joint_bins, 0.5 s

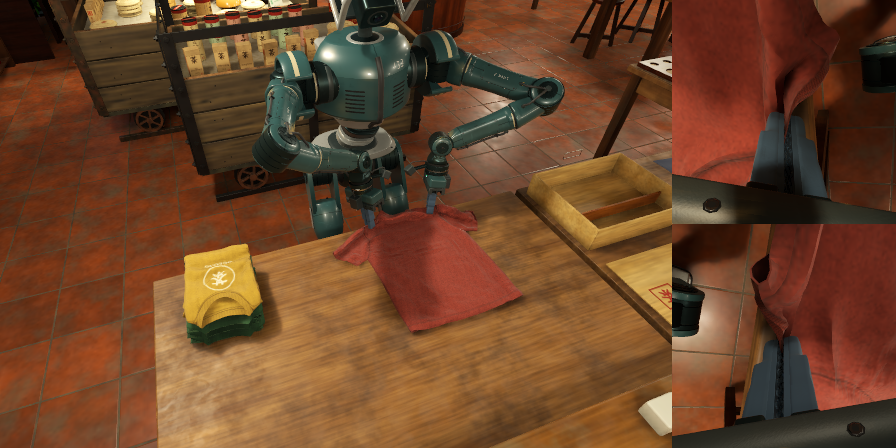R joints 94 21 -132 134 -135 61 12, 280 -69 826, 22 13 -97, 87 42 26, 3. L joints 85 43 -126 139 -141 65 0, 279 132 824, 22 -13 -97, -91 33 -25, 3. Torso joints 405. Base. Camera 1132 -439 1691, -70 22 -68, 31 95 -2

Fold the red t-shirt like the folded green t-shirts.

127 133 134 128 138 127 118 30 132 129 129 128 140 125 123 42 125 128 128 128
